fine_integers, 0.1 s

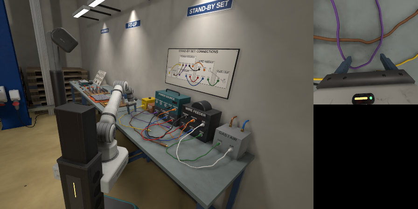R 722 88 36, -8 -20 -98, -93 37 0, 88. Base. Camera -637 -457 616, 93 19 -31, 23 -97 7
72230,8826,3587,16548,-24522,1742,8754,0,0,0

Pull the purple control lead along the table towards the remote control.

72515,9403,6553,16572,-24531,1752,8757,-2,-3,4
